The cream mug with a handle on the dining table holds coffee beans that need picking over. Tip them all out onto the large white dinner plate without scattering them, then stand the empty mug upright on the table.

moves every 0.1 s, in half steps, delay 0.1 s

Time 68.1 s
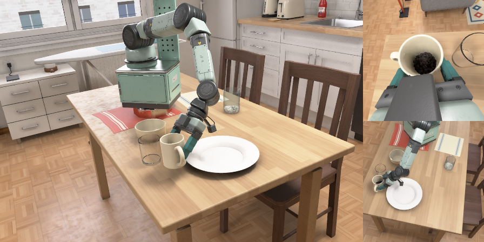C524 R486634488446571454437503578076e503539573

R607474532504514466500
R606482530505516460500
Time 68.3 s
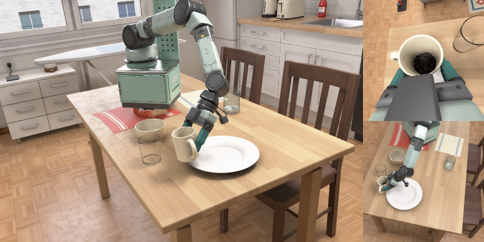C524 R497631491452577458441508581076e504535575

R603488529504514459500
R599492529502514458500
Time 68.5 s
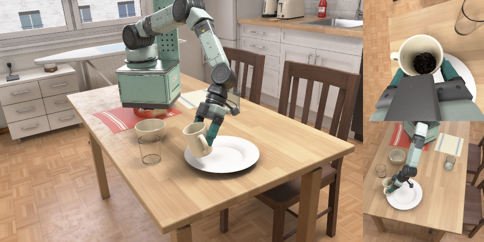C524 R508630494461584462448514584076e503531575

R593496526500514459500
R584500524499514457500
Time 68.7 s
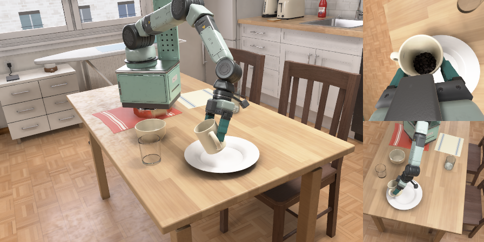C524 R518629497472589464455521587076e502529576

R582502523498512455500
R576504521496512456500
